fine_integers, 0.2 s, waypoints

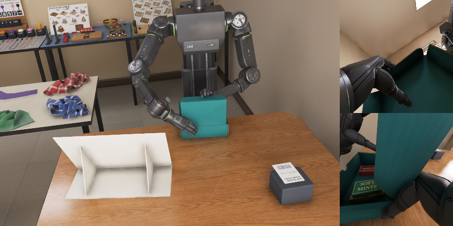R 531 -116 807, -45 26 -86, 50 86 0, 81, tips 13 -10 103, 17 89 104, 4 90 105, -11 90 102, -23 87 86. L 509 -31 924, 99 -11 -11, -11 1 -99, 81, tips 13 10 103, 17 -82 106, 4 -89 105, -10 -90 102, -24 -87 86. Base. Camera 1971 -150 1666, -88 -3 -47, 1 100 -8
53148,-11634,80686,-6805,-25192,-1920,8060,1262,-1045,10294,1742,8935,10412,374,8966,10490,-1054,8994,10198,-2335,8740,8600,50922,-3067,92410,-12313,13804,-12303,8060,1284,1019,10334,1707,-8189,10642,362,-8943,10492,-1026,-8962,10199,-2351,-8697,8595,0,0,0

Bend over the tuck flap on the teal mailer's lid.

54188,-13118,81478,-7313,-24827,-2579,8060,1239,-1131,10241,1737,8892,10433,318,8987,10499,-1054,8999,10197,-2436,8871,8576,50572,-2714,95594,-14357,15841,-10654,8060,1273,1113,10290,1815,-8082,10643,361,-8925,10494,-1023,-8983,10211,-2351,-8712,8657,-20,2,2
